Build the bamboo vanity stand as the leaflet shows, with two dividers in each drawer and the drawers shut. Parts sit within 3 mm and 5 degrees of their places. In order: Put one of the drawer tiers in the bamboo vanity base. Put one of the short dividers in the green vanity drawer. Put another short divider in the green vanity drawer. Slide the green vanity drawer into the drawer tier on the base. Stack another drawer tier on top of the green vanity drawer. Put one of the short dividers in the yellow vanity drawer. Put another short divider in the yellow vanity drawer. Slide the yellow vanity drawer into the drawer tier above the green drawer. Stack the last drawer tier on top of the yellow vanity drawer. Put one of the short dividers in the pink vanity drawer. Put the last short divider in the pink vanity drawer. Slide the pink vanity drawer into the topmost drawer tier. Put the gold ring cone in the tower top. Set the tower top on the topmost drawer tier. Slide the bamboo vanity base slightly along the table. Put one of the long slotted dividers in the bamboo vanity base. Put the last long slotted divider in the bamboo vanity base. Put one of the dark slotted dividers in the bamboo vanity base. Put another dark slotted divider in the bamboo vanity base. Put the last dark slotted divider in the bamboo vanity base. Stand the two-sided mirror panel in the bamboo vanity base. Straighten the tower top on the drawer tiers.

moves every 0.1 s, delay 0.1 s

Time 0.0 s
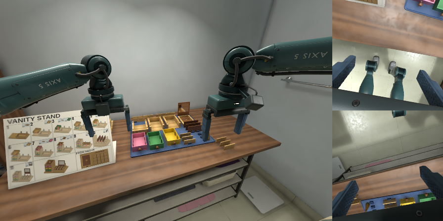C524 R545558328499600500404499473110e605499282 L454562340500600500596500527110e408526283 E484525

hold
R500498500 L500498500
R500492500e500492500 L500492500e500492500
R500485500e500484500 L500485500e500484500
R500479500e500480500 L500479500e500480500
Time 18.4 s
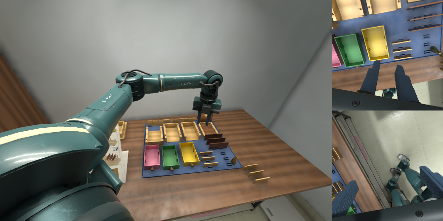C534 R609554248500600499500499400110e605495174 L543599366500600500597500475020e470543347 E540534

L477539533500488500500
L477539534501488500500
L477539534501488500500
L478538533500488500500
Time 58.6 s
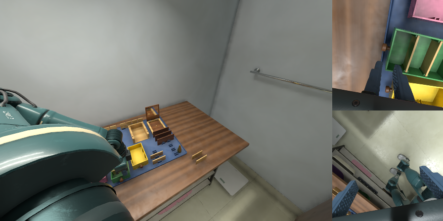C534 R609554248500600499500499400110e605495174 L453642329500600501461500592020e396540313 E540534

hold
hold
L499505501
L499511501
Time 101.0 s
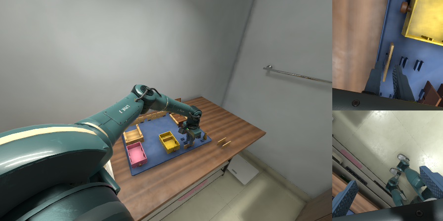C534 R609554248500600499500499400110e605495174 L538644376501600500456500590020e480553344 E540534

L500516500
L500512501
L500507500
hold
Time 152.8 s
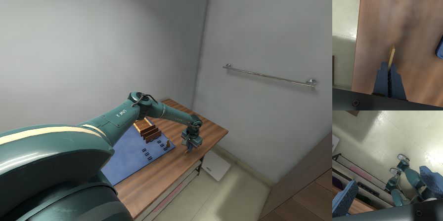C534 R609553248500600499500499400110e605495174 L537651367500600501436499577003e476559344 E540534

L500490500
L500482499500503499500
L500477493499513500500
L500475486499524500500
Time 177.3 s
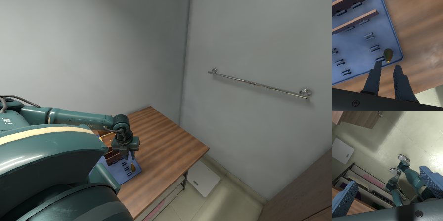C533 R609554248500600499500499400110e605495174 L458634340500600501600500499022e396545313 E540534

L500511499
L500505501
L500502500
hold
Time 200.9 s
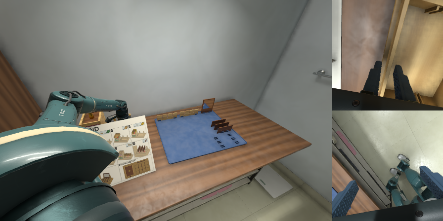C534 R609554248500600499500499400110e605496174 L437645398501600500468500595018e419553335 E540534

hold
hold
hold
hold
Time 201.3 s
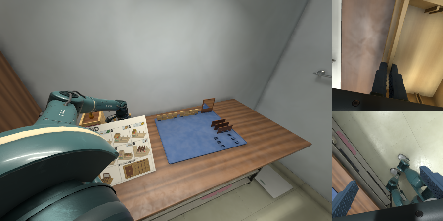C534 R609554248500600499500499400110e605496174 L437645398501600500468500595006e419553335 E540534

L501500499
L502500496
L504500491
L505500488500500500500
L506499486
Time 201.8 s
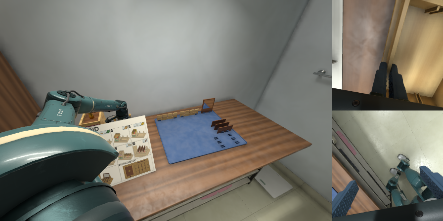C534 R609554248500600499500499400110e605496173 L437646396500600501469499595006e417552333 E540534

L506498486
L506498487
L506498488
L506498488
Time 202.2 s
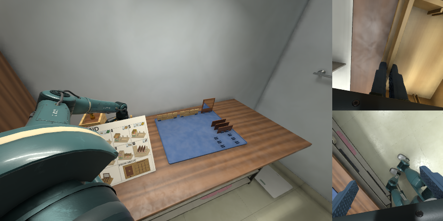C534 R609554248500600499500499400110e605496173 L439646391500600501470499595007e415551331 E540534

L506498488
L506498489
L505497492
hold
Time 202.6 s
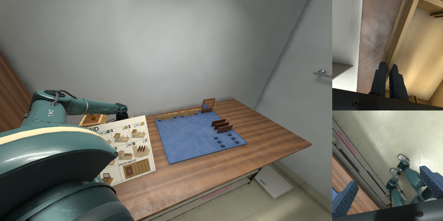C534 R609554248500600499500499400110e605496173 L440646388500600501470499595008e413550330 E540534

hold
hold
L500499499500500500500
hold
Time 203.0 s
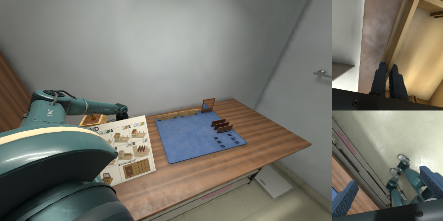C534 R609554248500600499500499400110e605496173 L440646388500600501471499596007e412550330 E540534

hold
hold
L500500500500500500500
hold
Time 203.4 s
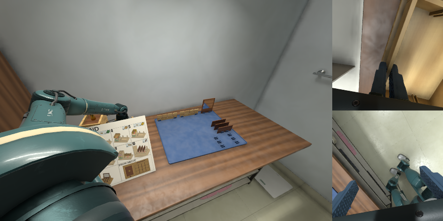C534 R609554248500600499500499400110e605496174 L440646388500600501473499596007e412550330 E540534

hold
hold
L500500500500498500513
hold
hold
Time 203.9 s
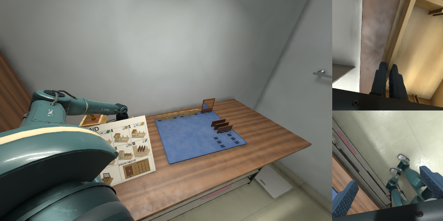C534 R609554248500600499500499400110e605496174 L440646388500600501473499596014e412550330 E540534

hold
hold
L500492500500497500500
L501479499500496500500
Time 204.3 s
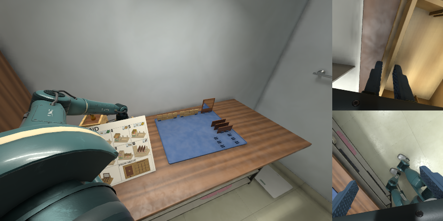C534 R609554248500600499500499400110e605496174 L440646388500600501471499596020e412550330 E540534

L495467504500497500500
L486458512500498500500
L476456519500498500500
L468458524500497500500
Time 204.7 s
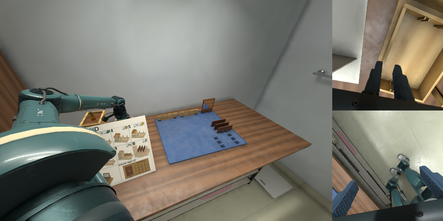C533 R609554248500600499500499400110e605496174 L436630391500600501467499594020e407546326 E540534

L464459523499497500500
L461458520499497500500
L460457515500497500500
L459457509500496500500
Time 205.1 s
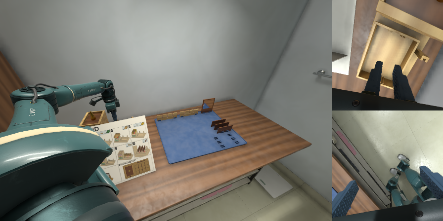C534 R609554248500600499500499400110e605496174 L417608401501600500462500592020e408545327 E540534

L458459504500496501500
L457463499500497501500
L457474494500497501500
L460489490500497500500
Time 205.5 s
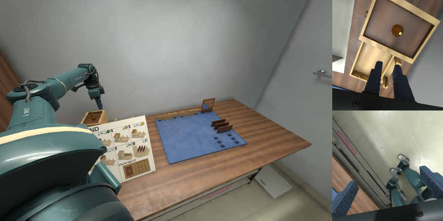C534 R609554248500600499500499400110e605496174 L400594401501600500457500590020e407543326 E540534

L468499490500498500500
L479504492500498501500
L489505496
hold
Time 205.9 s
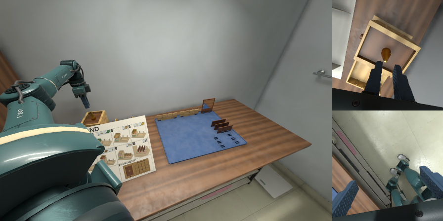C534 R609554248500600499500499400110e605496174 L388593397501600500454500589020e406543324 E540534

hold
L500500500
hold
B501499500
B508495497
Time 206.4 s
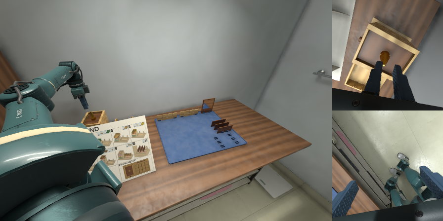C534 R609554248500600499500499400110e605496174 L388594397501600500454500589020e406543324 E540534

B519488493
B532480489
B541474485
B547470483
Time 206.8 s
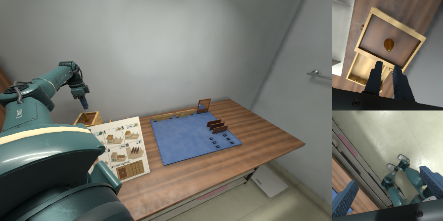C533 R609554248500600500500500400110e608496174 L388594397501600500454500589020e410543326 E540534

B548469483
B546470484
B540474486
B530480489
